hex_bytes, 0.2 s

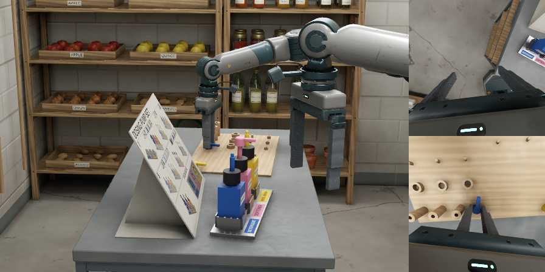R 17 653 2218, 0 100 0, -37 0 -93, 25. L 214 425 1251, 0 100 0, -36 0 93, 128. Base. Camera 679, 0 27 96, 100 0 0

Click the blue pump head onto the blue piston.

80D817743800800800FF0800800800800800800000800800800
